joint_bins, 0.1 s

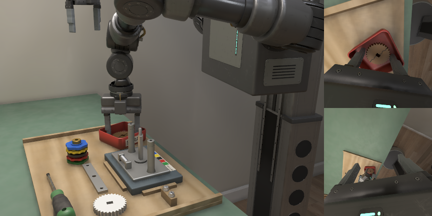R joints 144 19 -136 95 -63 48 -159, 530 -240 1168, 0 0 -100, -71 -70 0, 110. L joints 104 0 -118 103 -60 8 87, 456 22 877, 0 0 -100, -97 25 0, 71. Torso joints 708. Camera 589 906 1239, -26 -92 -30, -96 27 0

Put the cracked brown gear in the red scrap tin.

128 128 128 128 128 128 128 255 129 128 129 128 128 129 128 180 128
